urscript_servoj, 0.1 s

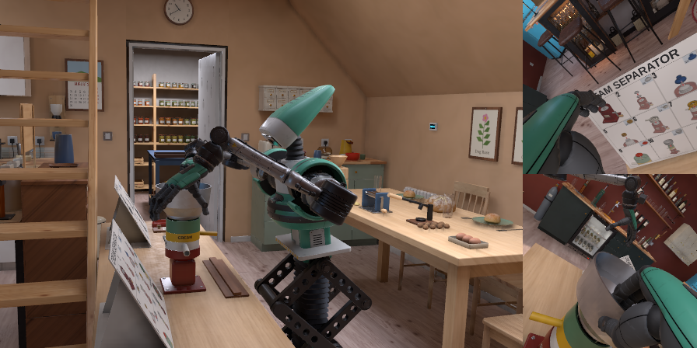R joints 113 72 -90 126 133 -45 -36, 388 -70 319, 10 39 -91, 15 90 41, 0, tips 16 41 123, 21 55 126, 4 49 124, -12 47 121, -28 50 110. L joints 99 81 -64 108 76 -87 36, 491 392 330, 0 0 -100, -98 -20 0, 96, tips 15 23 117, 21 -116 118, 4 -117 119, -13 -117 115, -29 -114 95. Torso joints 242. Base. Camera 627 1655 598, -26 -96 -12, -96 26 2
servoj([1.9807, 1.2617, -1.5639, 2.2001, 2.3248, -0.7864, -0.6270]) # right
rq_move(255) # right
set_thumb([0.016, 0.041, 0.123]) # right
set_index([0.021, 0.055, 0.126]) # right
set_middle([0.004, 0.049, 0.124]) # right
set_ring([-0.012, 0.047, 0.121]) # right
set_little([-0.028, 0.050, 0.110]) # right
servoj([1.7271, 1.4114, -1.1108, 1.8911, 1.3310, -1.5265, 0.6342]) # left
rq_move(0) # left
set_thumb([0.015, 0.023, 0.117]) # left
set_index([0.021, -0.116, 0.118]) # left
set_middle([0.004, -0.117, 0.119]) # left
set_ring([-0.013, -0.117, 0.115]) # left
set_little([-0.029, -0.114, 0.095]) # left
set_torso([0.242])
set_base([0.000, 0.000, 0.0000])

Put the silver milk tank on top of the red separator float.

servoj([1.9635, 1.2680, -1.5675, 2.2079, 2.3201, -0.7714, -0.6423]) # right
set_thumb([0.014, 0.078, 0.100]) # right
set_index([0.018, 0.026, 0.109]) # right
set_middle([0.005, 0.041, 0.120]) # right
set_ring([-0.011, 0.044, 0.120]) # right
set_little([-0.027, 0.048, 0.109]) # right
set_base([0.000, 0.000, 0.0001])
